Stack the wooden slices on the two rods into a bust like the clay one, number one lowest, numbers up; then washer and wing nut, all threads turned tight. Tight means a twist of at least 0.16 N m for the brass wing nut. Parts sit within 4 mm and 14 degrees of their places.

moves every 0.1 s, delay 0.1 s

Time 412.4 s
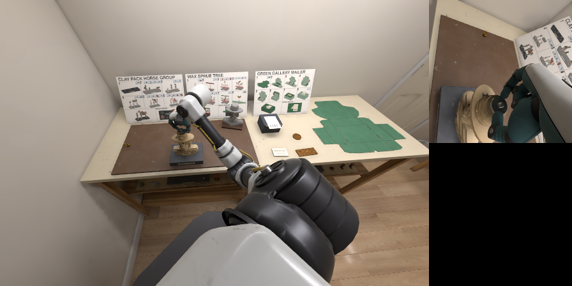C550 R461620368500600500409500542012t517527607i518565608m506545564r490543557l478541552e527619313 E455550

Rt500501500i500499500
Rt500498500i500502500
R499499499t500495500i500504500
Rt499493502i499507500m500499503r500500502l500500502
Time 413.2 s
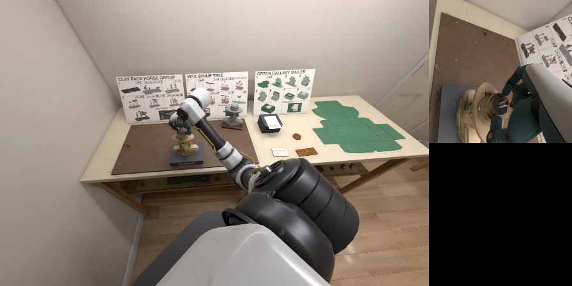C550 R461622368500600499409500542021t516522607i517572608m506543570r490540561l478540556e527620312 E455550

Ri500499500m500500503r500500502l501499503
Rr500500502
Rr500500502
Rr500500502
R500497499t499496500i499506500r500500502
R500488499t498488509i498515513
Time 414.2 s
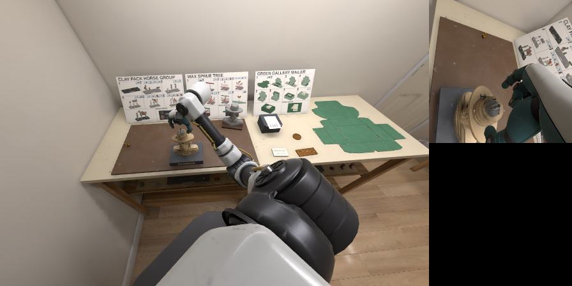C550 R461614368500600500409500542059t515498624i515601625m506543574r490540566l479539559e525617316 E455550

R500493499
R500498499
hold
hold
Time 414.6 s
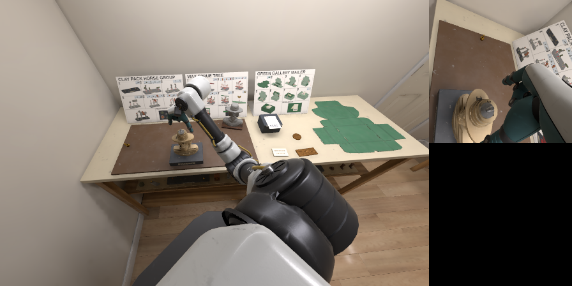C550 R461612368500600500409500542070t515488623i515602625m506543574r490540566l479539559e525616317 E455550

hold
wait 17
R495492498500503500500t500514502i500492501
R488485499499507501500t500517502i500488501
R476479505499512501500t500516501
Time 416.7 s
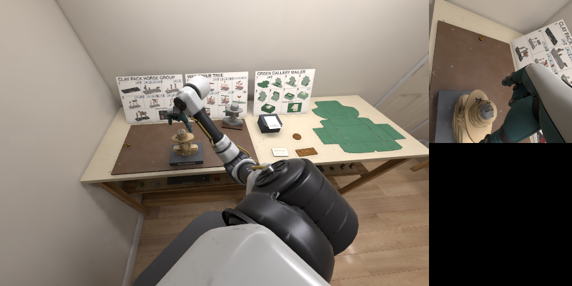C550 R459610368499600499410500544061t515494624i515597626m506543574r490540566l479539559e523616317 E455550

R465479511499516501500t500511500
R456485517499518500500t500511500i500495499
R454494520500518499500t500513500i500491500
R458508521500518499500t500511500i500490500
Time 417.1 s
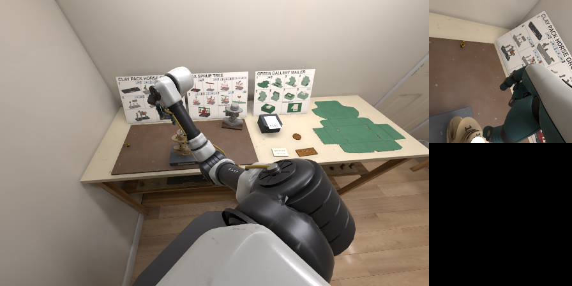C550 R443604375498600497424500565037t515513625i515586626m506543574r490540566l479539559e495610313 E455550

R464521519500519500500t500509500i500490500
R471534514500519501500t500508500i500489500
R477541509501518502500t500504500
R481547505501518501500t500503499i500494499m500500499
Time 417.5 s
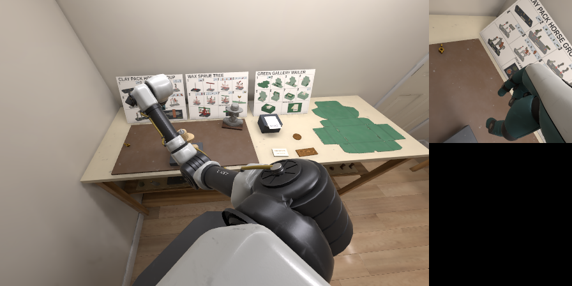C550 R431616381496600497443501582020t515523625i515573626m506543574r490540566l479539559e485608307 E455550

R483550502501518500500t500503499i500495499m500500501
R484551500501518499500t500503499i500494499m500501500
R486551499502518498500t500502500i500498500m500500501
R487551498502518497500t500502500i500498500m500500499
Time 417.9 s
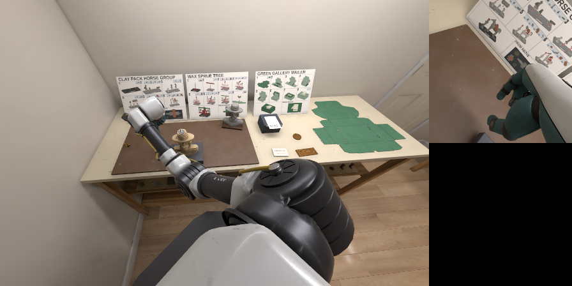C550 R425636382497600498464501593015t515526624i516567625m507544574r490540566l479539559e482610300 E455550

R489550497502516497500t500500501i500501500m499500500
R492541497502512498500t500502500i500497500m500500499
R495530497501508499500t500499500i499500500m500500501
R498515498
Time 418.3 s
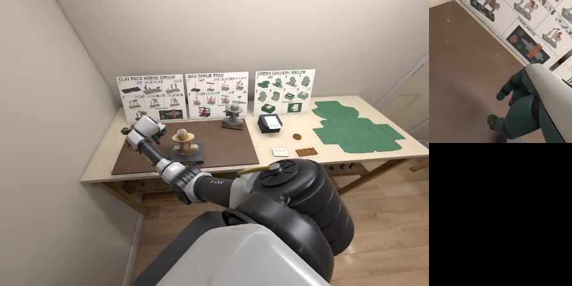C550 R421653382500600499481501598013t515527624i516566625m506543574r490540566l479539559e479609298 E455550

hold
R501499498501500500500i500501500
hold
hold
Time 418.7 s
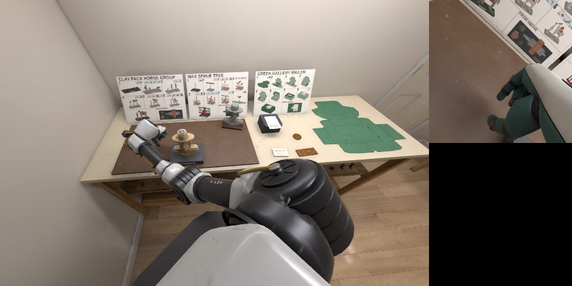C550 R421655382500600500482500598015t515525624i515568625m506543575r490540566l479539559e479610298 E455550

B501502499
B506509497
B513518493
B520527489
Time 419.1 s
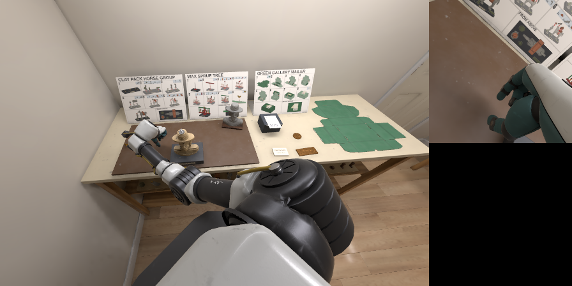C550 R420654381500600500482500598015t515525624i515568625m506543575r490540566l479539559e476610297 E455550

B526535486
B531543483
B535548481
B538552480
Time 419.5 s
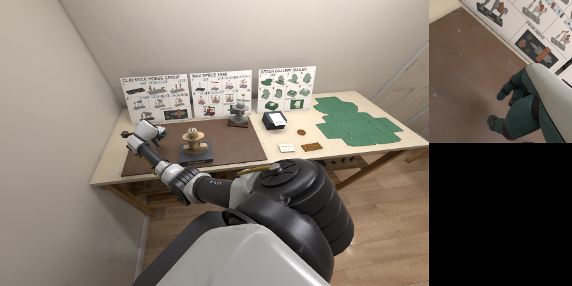C550 R420655381500600500482500598015t515525624i515568625m506543575r490540566l479539559e481610298 E455550

B539553479
B540554479
B539552479
B537549480
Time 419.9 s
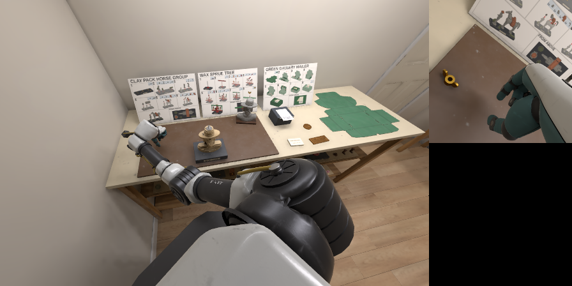C550 R421655382500600500482500598015t515525624i515568625m506543575r490540566l479539559e479610298 E455550

B533545482
B528538485
B522531488
B515522492
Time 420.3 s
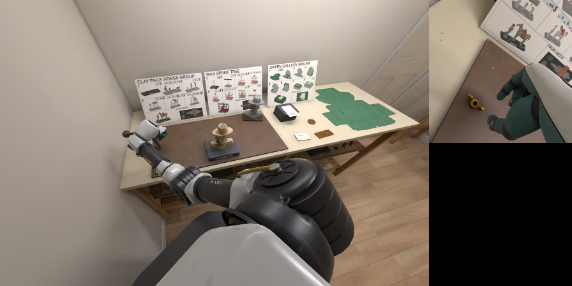C550 R422655382500600500482500598015t515525624i515568625m506543575r490540566l479539559e483610298 E455550

B509514495
hold
hold
hold
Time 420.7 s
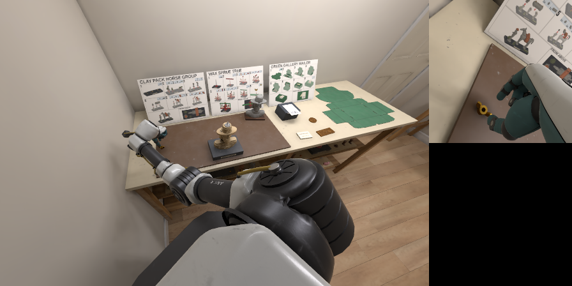C550 R422655382500600500482500598015t515525624i515568625m506543575r490540566l479539559e480610298 E455550

hold
hold
hold
hold
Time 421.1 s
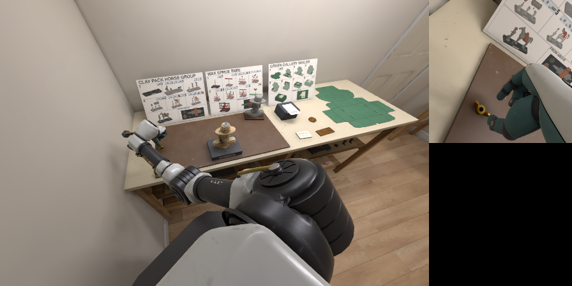C550 R421655382500600500482500598015t515525624i515568625m506543575r490540566l479539559e479610298 E455550

hold
hold
R498508499
R495518498500499500500
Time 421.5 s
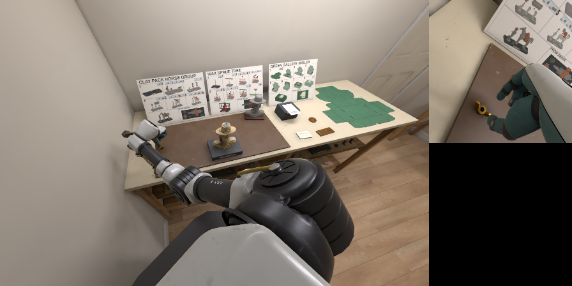C550 R421656382500600500482500598015t515525624i515568625m506543575r490540566l479539559e479610298 E455550

R495522498
R498519499
R500516499
R500514499
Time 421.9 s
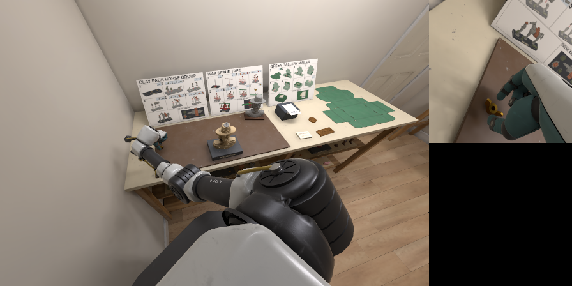C550 R420665382500600500481500598015t515525624i515568625m506543575r490540566l479539559e479609299 E455550

R500508499
hold
Rt500501500
Rt500505499i500496499m500500498r500500499l500500499
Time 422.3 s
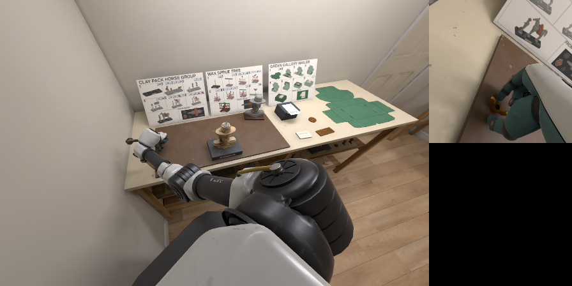C550 R419667382500600500482500598015t515525624i515567625m506543574r490540565l479539559e478608300 E455550

Rt500507499i501494499m500500497r500500497l500500497
Rt500510498i501491498m500500497l501500497
Rt501510498i501492498m500500497r500500497
R501498498t501509498i501494498m500500497r500500497l501501497
R501493498t501507499i501495499m500500497
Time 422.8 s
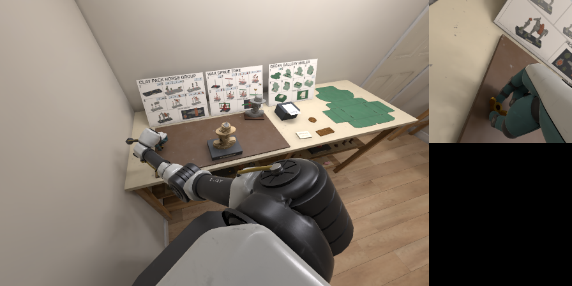C550 R419667382500600500482500598005t515532623i516560623m507543571r490540562l479539556e478608300 E455550

R500488499m500500497r500500497
R500484499i500494499m500500497r500501497l500500498
R504480500500496500500t500507498i500493498m500500497l500500498
R510476503500491500500i501492498m500500497r500501498
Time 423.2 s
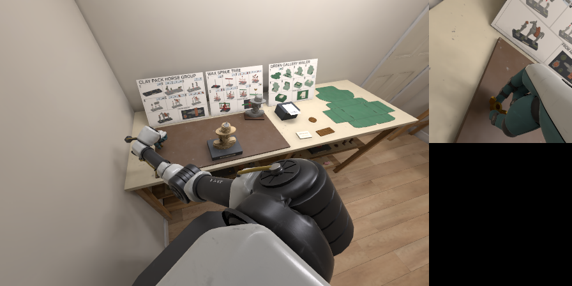C550 R420662382500600500480500598004t516533623i516560624m507544567r490541558l479540553e479609298 E455550

R516475507500486500500t500508498m500500497r500501498l500501498
R521477510500482500500m500501498
R523480511500480500500m500501498r499501499
R524481510500479500500i501492498r499501499l500501499
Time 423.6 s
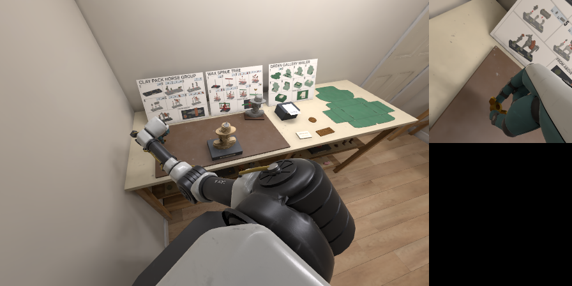C550 R427653386500600500458500591004t515533623i516560624m507544564r490542557l478541551e487614301 E455550

R526480510500480500500
R529477510500480500500
R532473510499480500500t501509498i501491497r500501500
R535468510499480500500
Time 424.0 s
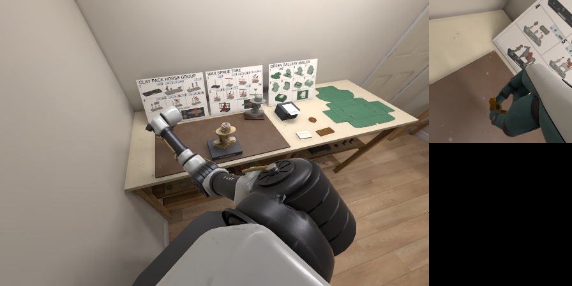C550 R439645390500600500435500576004t515533624i516559625m507545563r490542556l478542551e498616308 E455550

R537464511500480500500
R539462511500480500500
R540462512499480500500
R540464512499480500500
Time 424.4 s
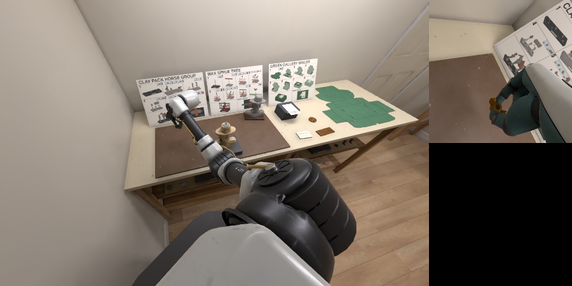C550 R454631395500600500416500555004t515533624i516559625m507545563r490543556l478542550e513612320 E455550

R540465513499480500500
R540465512499480500500
R540465512499480500500
R539466511500481500500
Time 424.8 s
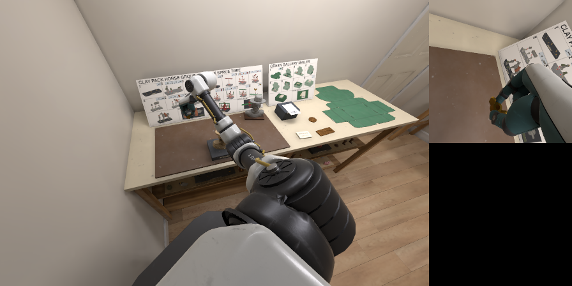C550 R469619400500600500404500529004t515533624i516559625m507545563r490543556l478542550e528601331 E455550

R535469510500483501500
R528474507499486501500
R518483504499491500500
R508491500
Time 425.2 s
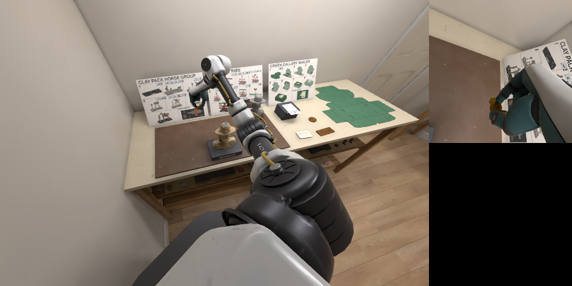C550 R481609404500600500400500510004t515533624i516559625m507545563r490543556l478542550e534592337 E455550

R502496498500499500500
hold
R500498499
hold
B499500499
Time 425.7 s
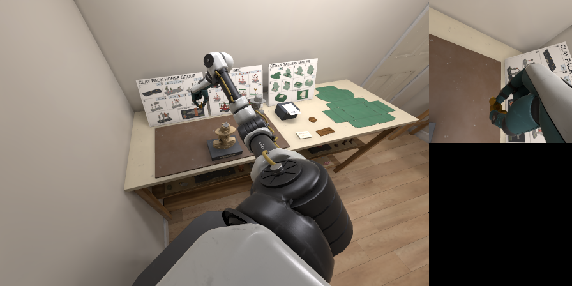C550 R481608404500600500400500509004t515533624i516559625m507545563r490543556l478542550e535591337 E455550

B492503489
B480507472
B469511456
B464513450
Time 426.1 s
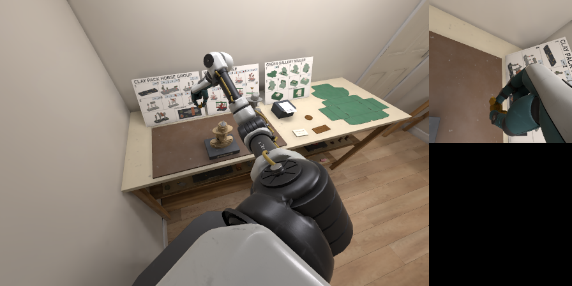C551 R482609402500600499400500509004t515533624i516559625m507545563r490543556l478542550e541591331 E455550

B469512456
B479507471
hold
hold
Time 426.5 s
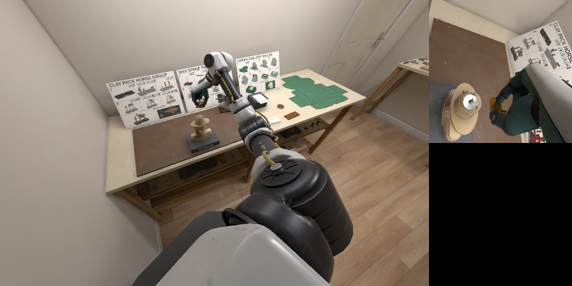C550 R480607405499600501400499509004t515533624i516559625m507544563r490543556l478542550e531591341 E455550

hold
hold
hold
hold
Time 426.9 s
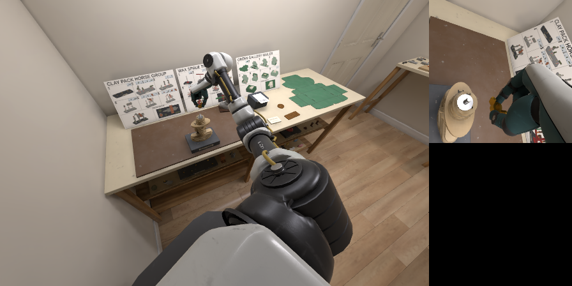C551 R482609403500600499400500509004t515533624i516559625m507545563r490543556l478542550e536591336 E455550

R502496495
hold
hold
hold
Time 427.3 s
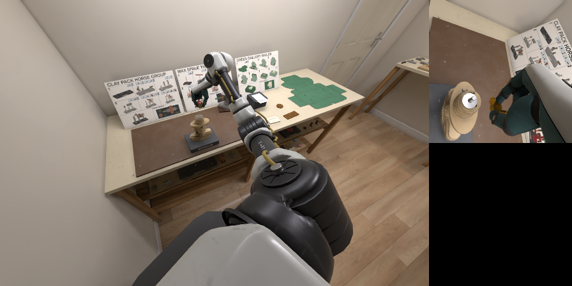C550 R481608404500600500400500509004t515533624i516559625m507544563r490543556l478542550e534591338 E455550

hold
R499498488
R498499477t500509498i502490497
R498502473
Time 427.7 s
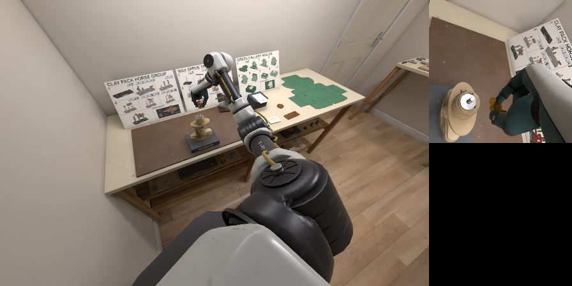C550 R481609401500600500400500509004t515533624i516559625m507545563r490543556l478542550e538593336 E455550

R498505477
R498505486
R498504494
R499502498
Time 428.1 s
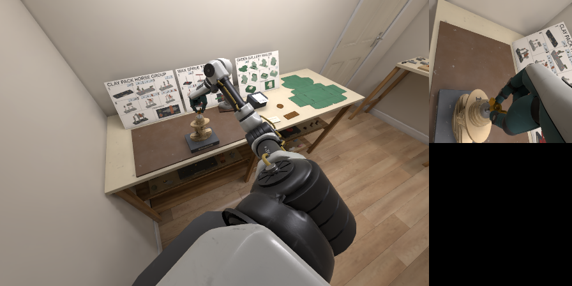C550 R480611395500600500400500509004t514533624i516559625m507544563r490543556l478542550e543596334 E455550

R499502499
R500502498
R500502498
hold
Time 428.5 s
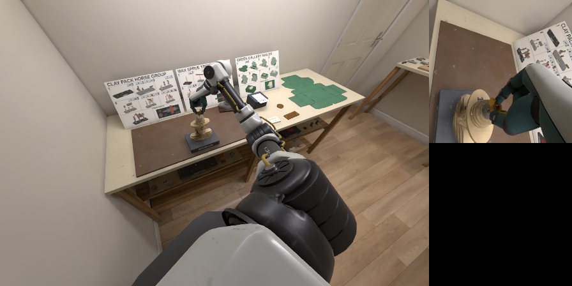C550 R480612394500600500400500509004t514533624i516559625m507544563r490543556l478542550e543596333 E455550

hold
Rt502510497
hold
hold
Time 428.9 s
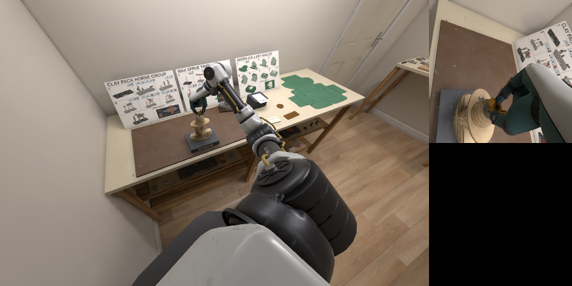C550 R480613394500600500400500509004t515533624i516559625m507544563r490543556l478542550e543596333 E455550

R500500499
R500502499
R500504498
R500503498
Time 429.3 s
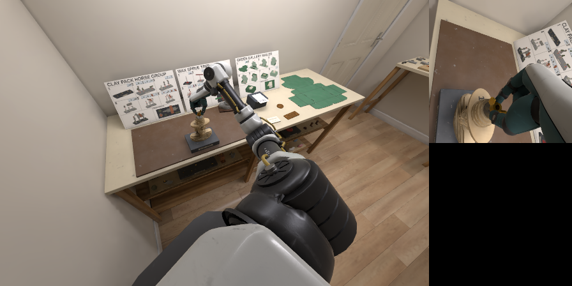C550 R480614395500600500400500509004t515533624i516559625m507544563r490543556l478542550e543597333 E455550

hold
R500500498
hold
hold
R500499499500508500500
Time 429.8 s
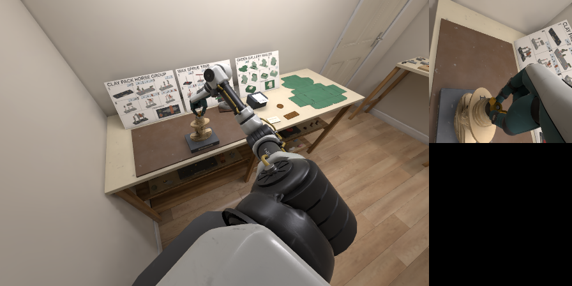C550 R480615395500600500400500509003t515533624i516559625m507544563r490543556l478542550e543597333 E455550

R500498499500516500500
R500498498500521500500
R500498499501522500500
R500498499501522500500
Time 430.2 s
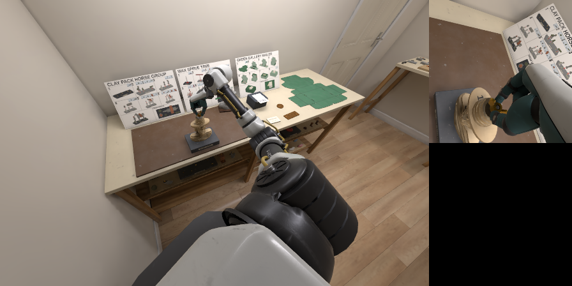C550 R480615395499600500405500530004t514533624i517559625m507544563r490543556l478542550e546598331 E455550

R500498499500521499500
R500498499500521499500
R499498499500520500500t503507498i501493498
R500498499501514500500t501502499i500498499
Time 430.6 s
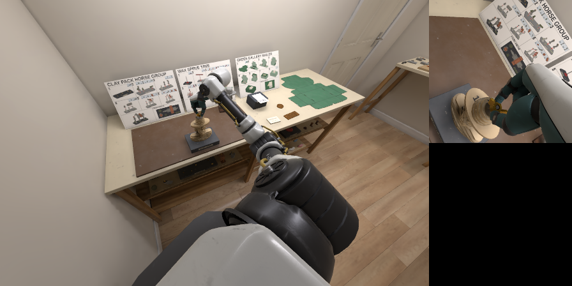C550 R480615395500600500419500559004t514533624i517559625m507545563r490543556l478542550e547603327 E455550

Rt500499500i500501500
Rt500497500i500503500
Rt500495500i500505500
Rt501487500i499514500m500499505r500498503l500499503
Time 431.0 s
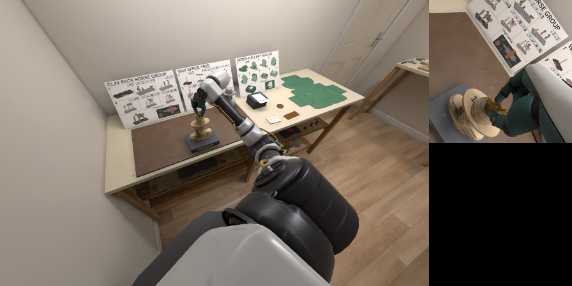C550 R481615395500600500423500563008t514530624i517562625m507545563r490543556l478542550e546604327 E455550

R499498498t501489500m500498507r500499503
Ri499509500m500498508r500498507l501498506
Rm499500506r500500504l501499503
Rm499501505r500500504l500500502
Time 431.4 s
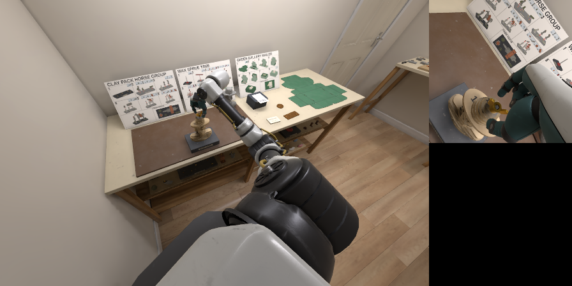C550 R480614395500600500423500563024t515519624i516575625m507542571r490541562l479540556e546604327 E455550

Rr500500502l501499503
R503498498r500500502
R505497498r500500502l501499503
R507497498r500500502
